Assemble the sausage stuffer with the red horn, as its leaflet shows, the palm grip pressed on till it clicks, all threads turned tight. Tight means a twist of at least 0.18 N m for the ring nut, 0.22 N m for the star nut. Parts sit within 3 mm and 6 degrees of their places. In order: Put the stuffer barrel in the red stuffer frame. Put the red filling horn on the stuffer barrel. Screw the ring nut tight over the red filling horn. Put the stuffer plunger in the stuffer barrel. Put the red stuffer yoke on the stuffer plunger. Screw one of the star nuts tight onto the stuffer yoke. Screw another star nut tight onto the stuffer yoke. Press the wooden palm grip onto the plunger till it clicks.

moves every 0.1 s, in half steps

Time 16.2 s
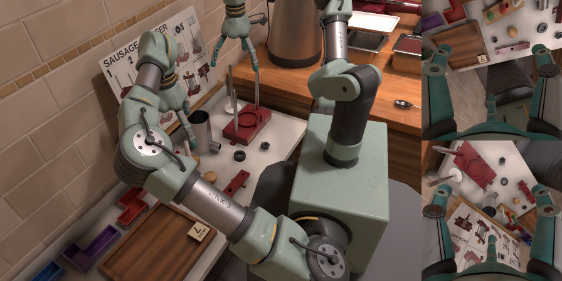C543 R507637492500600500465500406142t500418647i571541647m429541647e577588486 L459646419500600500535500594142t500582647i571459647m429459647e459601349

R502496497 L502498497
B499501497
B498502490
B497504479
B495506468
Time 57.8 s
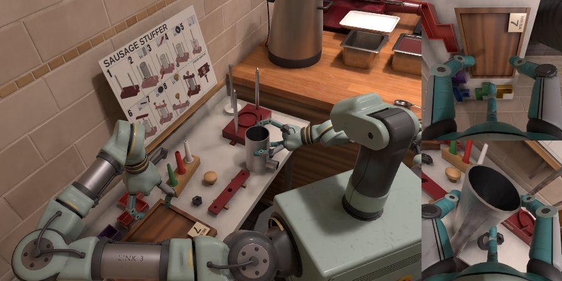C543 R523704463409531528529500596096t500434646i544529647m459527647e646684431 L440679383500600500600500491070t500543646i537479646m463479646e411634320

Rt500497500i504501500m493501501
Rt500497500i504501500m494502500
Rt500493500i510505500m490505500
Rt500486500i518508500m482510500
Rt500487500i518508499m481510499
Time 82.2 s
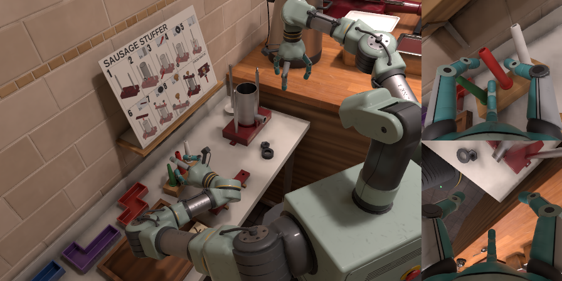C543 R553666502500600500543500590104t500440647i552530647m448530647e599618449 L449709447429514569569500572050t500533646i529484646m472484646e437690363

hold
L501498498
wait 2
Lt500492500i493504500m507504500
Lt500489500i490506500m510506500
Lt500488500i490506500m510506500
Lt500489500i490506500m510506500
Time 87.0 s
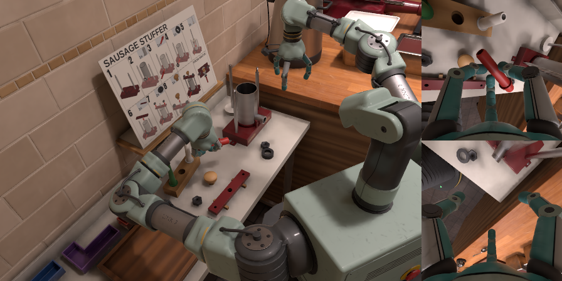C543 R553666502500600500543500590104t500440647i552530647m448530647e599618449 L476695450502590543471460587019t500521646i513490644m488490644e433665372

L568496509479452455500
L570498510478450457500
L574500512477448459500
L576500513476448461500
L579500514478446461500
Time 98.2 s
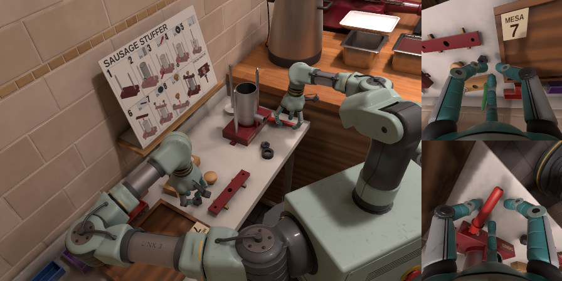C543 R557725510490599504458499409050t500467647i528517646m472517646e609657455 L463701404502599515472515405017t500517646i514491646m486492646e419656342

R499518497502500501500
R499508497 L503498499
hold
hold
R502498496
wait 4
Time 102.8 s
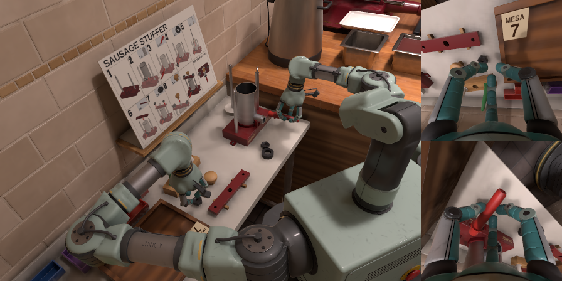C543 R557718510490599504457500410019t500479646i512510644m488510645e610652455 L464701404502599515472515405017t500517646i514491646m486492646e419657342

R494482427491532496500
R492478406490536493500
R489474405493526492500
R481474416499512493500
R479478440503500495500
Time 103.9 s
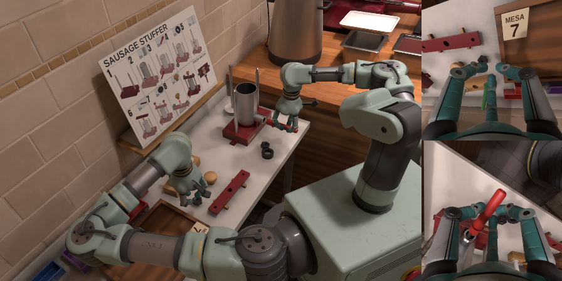C543 R551712488496600503443500418019t500479646i512510644m488510645e616644454 L463701404502599515472515405017t500517646i514491646m486492646e419657342

R495498502
R489496506
R485498509
R485496509
R488498508
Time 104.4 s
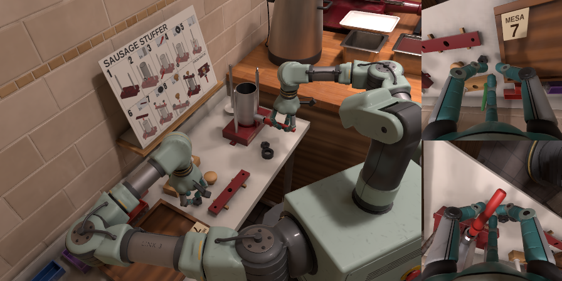C543 R548712489496600503443500418019t500479646i512510644m488510645e613644455 L463701404502599515472515405017t500517646i514491646m486492646e419657342

R490496507
R493498506
hold
hold
R496496500
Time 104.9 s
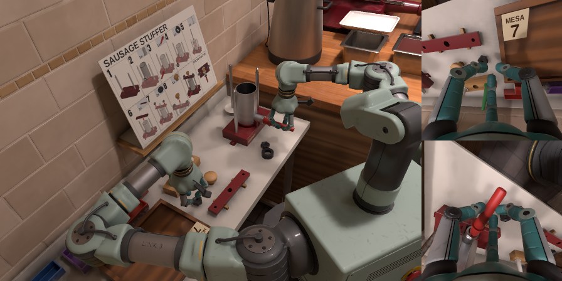C543 R547712490497600503443500418018t500479646i512509643m489510644e611644455 L464701404502599515472515405017t500517646i514491646m486492646e419657342

hold
hold
hold
R500496496
R503496493m500495498
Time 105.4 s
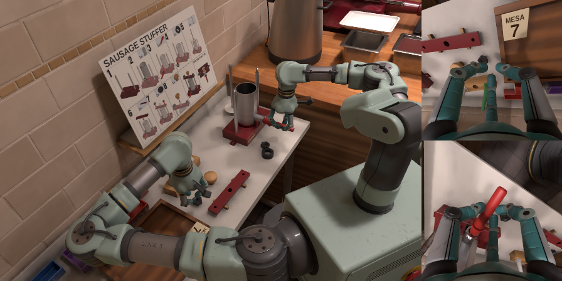C543 R547712490497600503443500418017t500479646i512509643m490510644e610644455 L464701404502599515472515405017t500517646i514491646m486492646e419657342

R506496492
hold
hold
hold
R503496497i499495499
hold
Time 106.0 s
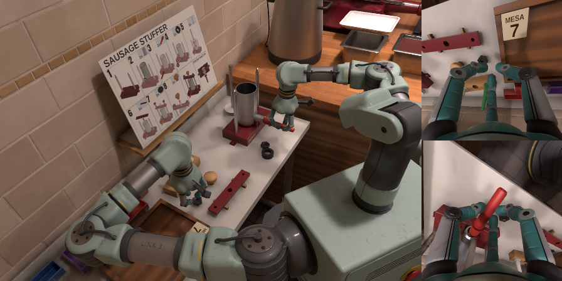C543 R547712490496600503443500418018t500479646i511510643m489510644e612644455 L463701404502599515472515405017t500517646i514491646m486492646e419657342

hold
hold
R504500500
hold
R502502501
R499500502
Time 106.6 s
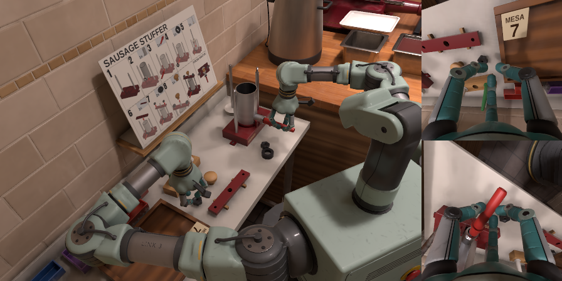C543 R548712490496600503443500418018t500479646i511510643m489510644e612644455 L463701404502599515472515405017t500517646i514491646m486492646e419657342

R497498503
R495496502
R495496502
R497498503
Rt500509496i500494498m501494498e487498500
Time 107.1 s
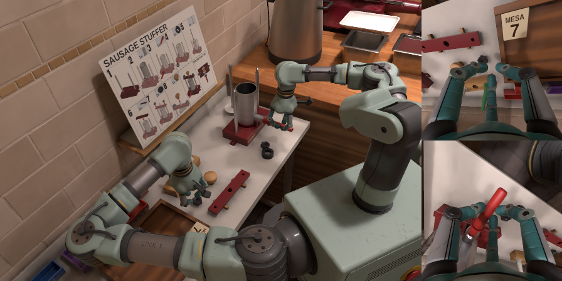C543 R546712491496600503443500418018t500479646i511510643m489510644e610645455 L463701404502599515472515405017t500517646i514491646m486492646e419657342

hold
hold
hold
hold
R494496504499500497500
R484494510
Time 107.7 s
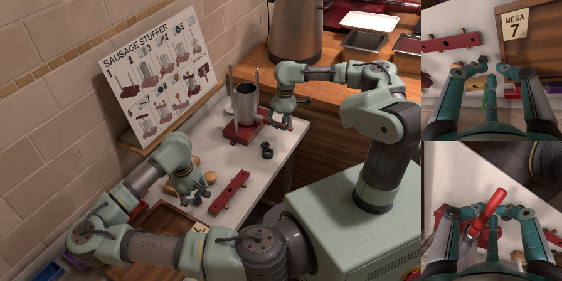C543 R546712491497600503443500418018t500479646i511509643m489510643e609644455 L464701404502599515472515405017t500517646i514491646m486492646e419657342

R475494515499500497500
R476496513
R484496510
R490498507
hold
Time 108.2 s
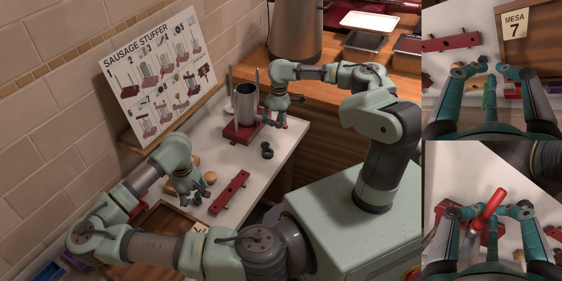C543 R541712494498600502443501418018t500479646i511510643m489510643e602644455 L463701404502599515472515405017t500517646i514491646m486492646e419657342

hold
Ri500493499m500495499
hold
R501496498
Rt500507497i499496499m500496499
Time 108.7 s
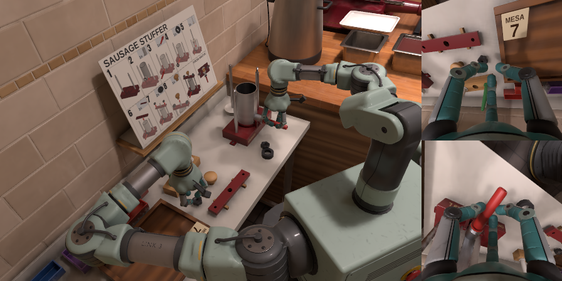C543 R541712494498600502443501418018t500479646i512509643m489510643e602645455 L464701404502599515472515405017t500517646i514491646m486492646e419657342

R503496497t500502499i500498500m500499500
R504496495t500499500i501500500m499500500
Rt500498500i502501500m498501500
R503494497t500497500i503502500m497502500
R505482498t500496500i504502500m496502500
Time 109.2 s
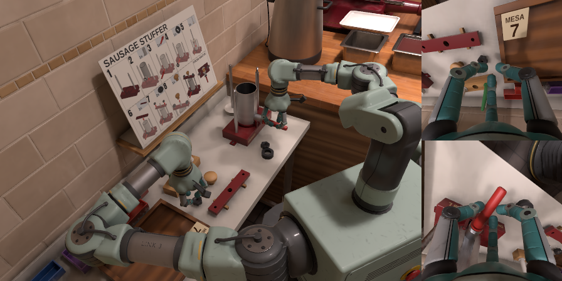C543 R542712494498600502443501418023t500476647i514511643m487511643e602644455 L463701404502599515472515405017t500517646i514491646m486492646e419657342

R505466498t500491500i511505502m488505502
R503452497i512505503m487505503
R503446497i511504503m489504503
R503452497m493502502
R503464497i504501501
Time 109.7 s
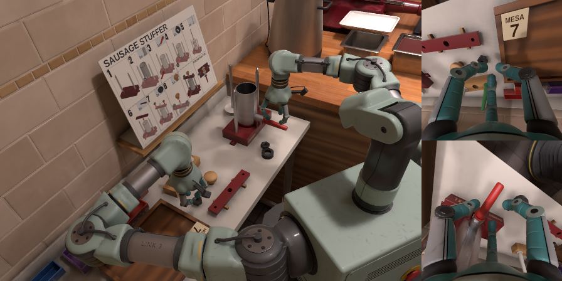C543 R542703494498600503443501418047t500467647i527516647m473516647e603640454 L463701404502599515472515405017t500517646i514491646m486492646e419656342

R503478497i502501500m498500500
R502486496
hold
hold
hold
R494500484500506500500t500496500i504502500m496502500
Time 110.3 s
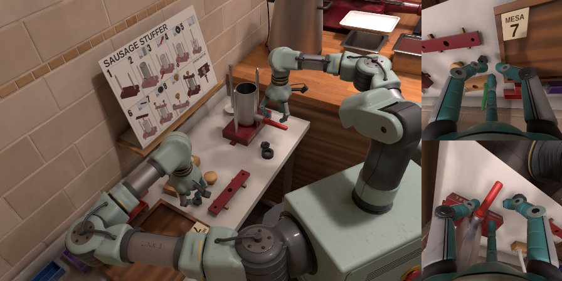C543 R542701494498600502443501418049t500467647i528517647m472516647e603638454 L463701404502599515472515405017t500517646i514491646m486492646e419657342

R485504467499516497500t500493500i506503500m494504500
R469512442499530497500
R458520424498540495500
R457538416497538497500
R464552420496530498500e472510498
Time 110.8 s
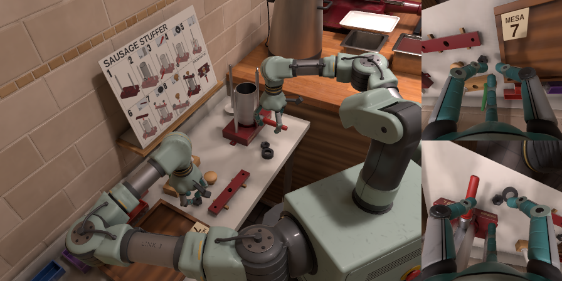C543 R536703484500600502430502429062t500461647i534519647m466520647e600636454 L464701404502599515472515405017t500517646i514491646m486492646e419656342

R475558434497518501500e480516500
R486554449e487520500
R492540465499502502500e493524501
R496528476499498502500 L503496499
R498516486
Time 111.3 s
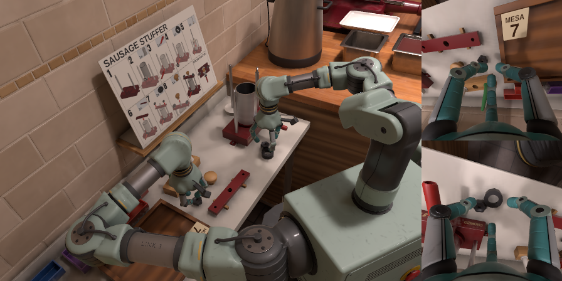C543 R531715472500600501423501436063t500460647i534520647m466520647e597640454 L463701404502599515472515405017t500517646i514491646m486492646e419657342

R500508491
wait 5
R503498499
hold
hold
R504514500
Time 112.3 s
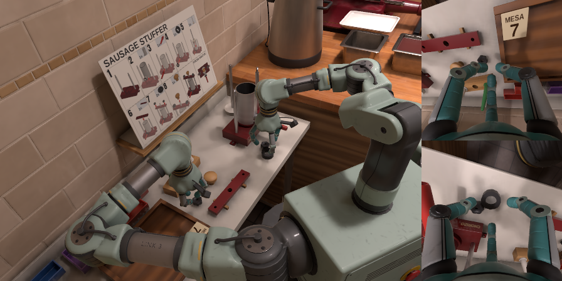C543 R531716471500600500423500436063t500460647i534520647m466520647e597641454 L463701404502599515472515405017t500517646i514491646m486492646e419657342

R505530503
R505544503499498502500
R506548501
R504542500
R503532497500500500500
